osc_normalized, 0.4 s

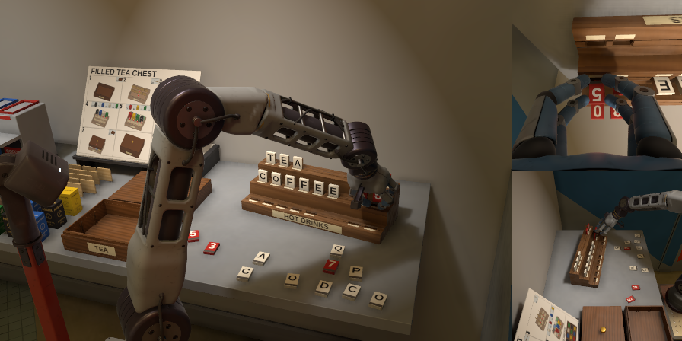R 793 -361 880, 60 -11 -80, 18 98 -1, 16, tips 18 -17 146, 18 15 146, -18 20 147, -18 -20 147. Base. Camera -333 -499 1510, 83 34 -44, 35 -94 -6

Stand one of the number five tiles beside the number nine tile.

[0.001, -0.001, -0.072, 0.000, 0.000, 0.000, 0.74, 0.000, 0.000, 0.000, 0.000, 0.000, 0.000, 0.000, 0.000, 0.000, 0.000, 0.000, 0.000, 0.000, 0.000, 0.000]
